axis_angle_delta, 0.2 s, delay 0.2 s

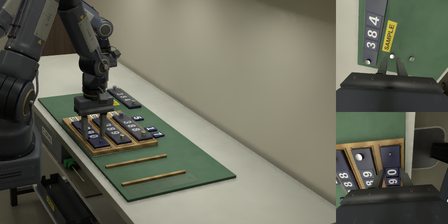R 353 -42 45, 0 0 -100, -100 -1 0, 45. L 533 342 56, 0 0 -100, -98 -18 0, 24. Base. Camera -213 -1474 726, 46 81 -36, 88 -48 6

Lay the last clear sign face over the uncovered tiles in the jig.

right position: -0.1 -0.4 1.2; gripper: 4.4
left position: 0.0 0.0 0.0
base: 0.0 0.0 0.0
